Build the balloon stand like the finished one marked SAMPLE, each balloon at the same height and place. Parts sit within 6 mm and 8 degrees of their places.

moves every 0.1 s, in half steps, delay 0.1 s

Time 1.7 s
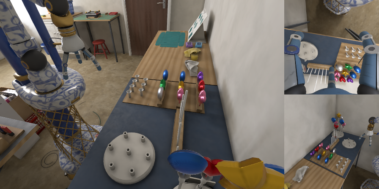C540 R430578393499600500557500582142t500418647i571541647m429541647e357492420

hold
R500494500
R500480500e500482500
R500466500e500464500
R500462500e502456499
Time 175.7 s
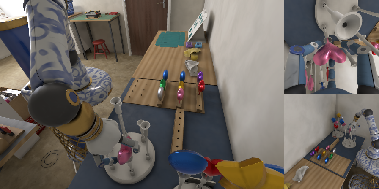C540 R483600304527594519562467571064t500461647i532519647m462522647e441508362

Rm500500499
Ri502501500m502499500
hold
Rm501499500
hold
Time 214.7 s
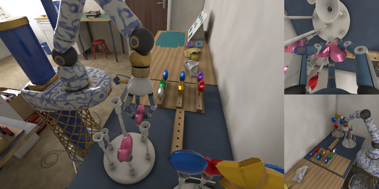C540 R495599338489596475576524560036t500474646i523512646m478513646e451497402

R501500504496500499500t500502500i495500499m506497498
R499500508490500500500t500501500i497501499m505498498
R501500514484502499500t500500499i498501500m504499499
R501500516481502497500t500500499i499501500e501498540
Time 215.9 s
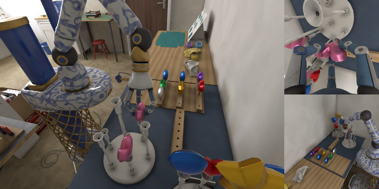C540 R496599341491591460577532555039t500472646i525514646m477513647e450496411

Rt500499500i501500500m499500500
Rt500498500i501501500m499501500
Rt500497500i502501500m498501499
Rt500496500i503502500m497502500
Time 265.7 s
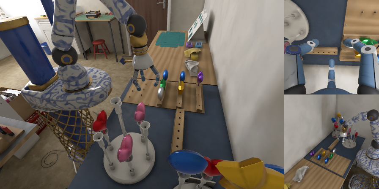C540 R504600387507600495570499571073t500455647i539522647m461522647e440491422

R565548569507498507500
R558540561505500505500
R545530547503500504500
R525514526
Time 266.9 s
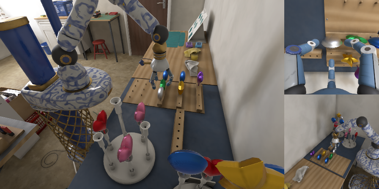C540 R520613404500600500569500573072t500456647i538522647m462522647e458504430

R500544500t500506500i495498500m505497500
R500544500t500506500i495498500m505497500
R500544500t500506500i496497500m505497500
R500542500t500506500i496497500m505497500
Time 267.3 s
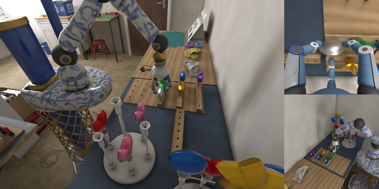C540 R520624404499600500569500573056t500465647i532519647m469518647e463508431

R500538498t500506500i496497500m505497500
R500524500t500506500i495498500m505497500
Rt500506500i495498500m505497500
Rt500506500i495498500m503499500
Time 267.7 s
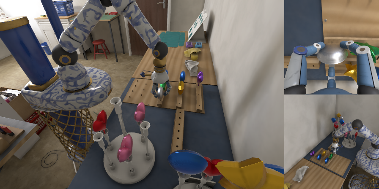C540 R520631404499600500569500573044t500472647i528516647m474515647e466512430

Rt500502499i498499499m504498498
Rt500504498i494496498m509495497
Rt500507497i490495496m513492495
Rm511493495
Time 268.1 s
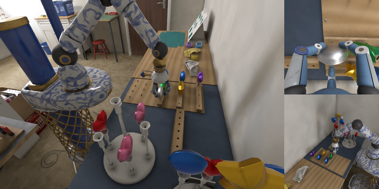C540 R520631404500600500569500573041t500474647i526514647m475515647e466512430

Ri492498497
Rm510493496
hold
Ri493499498
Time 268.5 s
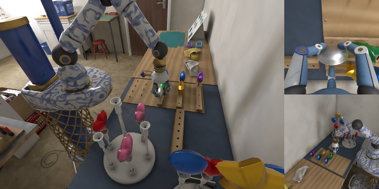C540 R520631404500600500569500573036t500476646i523512645m477514646e466512430

hold
hold
R500482500t500504498i496501499m507495497
R500466500t500503499i497501500m506495498
R498452498t500502499i498502500m505496498
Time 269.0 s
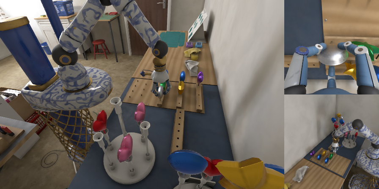C540 R520628404500600500569500573036t500476646i523513645m476513646e465511430

R499442496t500501499i499502500m504496498
R498424488500502500500e465470500
R498408478t500501500m504497499e460466495
R499400470t500501500i499501500e461464487
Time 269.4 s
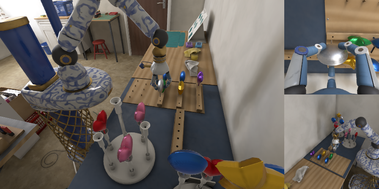C540 R520617403500600500569500572037t500475646i524514646m476513646e459505430

R497400460i500502500m504497499e466468480
R496404454500502500500
R495408448t500501500
R493410440
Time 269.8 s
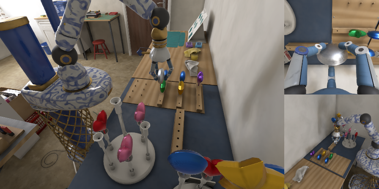C540 R519594394501600500570499571039t500475646i524515646m475514647e451498426

R490412435498502502500i499501500
R487418429
R483426426500502500500
R479434418500502500500e495496472
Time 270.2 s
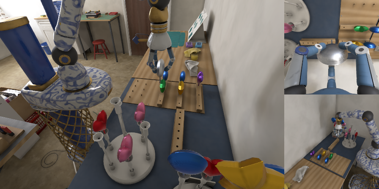C540 R517576381500600500571500571039t500475646i525515646m475514647e447494419

R474442413e501500473
R471456410e504502469
R466466404500502500500e508504464
R466478401
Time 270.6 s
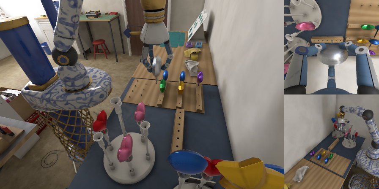C540 R513565365500600500571500570039t500475646i525515646m475514647e447494413

R468490400498502500500
R469502398
R469510398
R473516397
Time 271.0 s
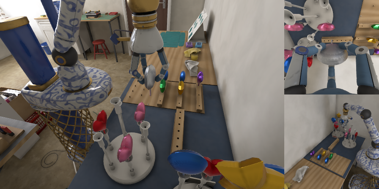C540 R505563341500600500572500569039t500475646i525515646m475514647e450496403

R478520400498502500500
R483522416e528530450
R486520435e520526462
R494512465
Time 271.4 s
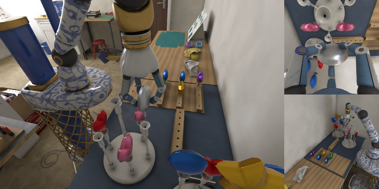C540 R500567321500600500573500568039t500475646i525515646m475514647e456502391

hold
R500500500500500498500
hold
R500502502500502500500t500500499i500501500m504498498
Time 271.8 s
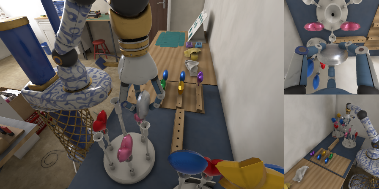C540 R500568318501600500573500569039t500475646i525515646m475514647e457504388

R499510504498508500500m504498499
R497518509498514498500
R499520506t500500501i500501500m503499499
R500518502
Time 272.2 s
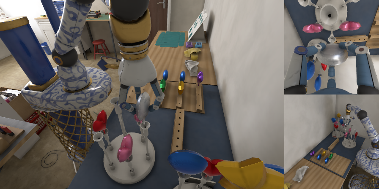C540 R500571320501600499577500564040t500474646i525515646m475514647e457504390

R502520500
R500520500i500501500m502498499
R500520500
R500520500
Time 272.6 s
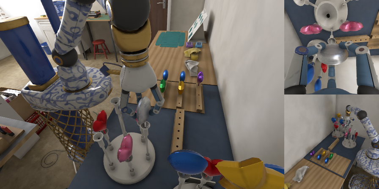C540 R500575320501600499577500564040t500474647i526515646m475514647e457504390

R500514500
hold
hold
R500500500
hold
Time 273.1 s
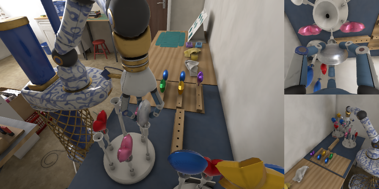C540 R500578320501600499577500564041t500474647i526515646m475514647e458504390

R500498498504502501500
R499498496506500501500
hold
hold
hold
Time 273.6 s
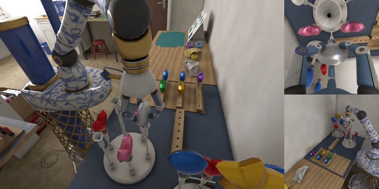C540 R500578319501600501577498564041t500474647i526515646m475514647e458505388

hold
Rm502499499
Rm501500500
Rt500499500i501500500m499500500
Rt500498500i501501500m499500500
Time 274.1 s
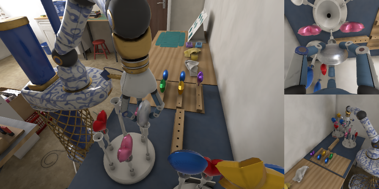C540 R500577319501600501577498564041t500474647i526515646m475515647e458505388

Ri502501500m499500500
Ri501501500
hold
hold
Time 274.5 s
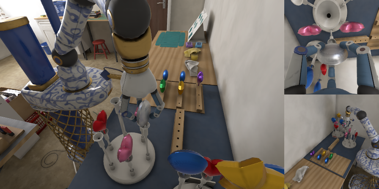C540 R500577319501600501577498564044t500472647i527516646m473515647e458505388

Rt500493500i505503500m495503500
Rt500487500i510506501m491506500
Rt500485500i512507501m489507500
Ri508505501m492505500
Ri503502500
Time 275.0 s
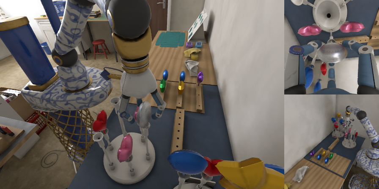C540 R500577319501600501577498564064t500460647i535520647m466520647e458505388

Rt500499500
hold
hold
hold
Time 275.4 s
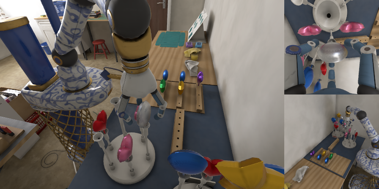C540 R500577319501600501577498564072t500456647i538522647m462522647e458505388

hold
hold
hold
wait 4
R500478500t500499500i501500500m499500500
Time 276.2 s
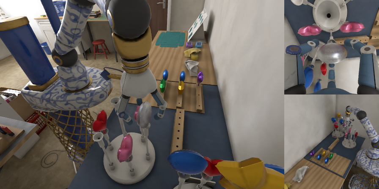C540 R500577319501600501577498564072t500456647i538522647m462522647e458505388

R500456500
R498446498
R498446502
R502442514e496492509
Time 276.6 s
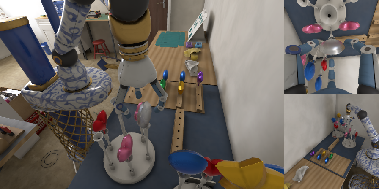C540 R500569319501600501577498564073t500455647i539522647m461522647e457504388

R508442533
R515456562
R520474586
R524498599500498500500
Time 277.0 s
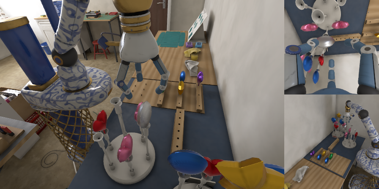C540 R502559328501600501577498564073t500455647i539522647m461522647e455501392

R524520601500496502500
R524536599e482484556
R526542597e483488552
R526544597502496500500e484490546
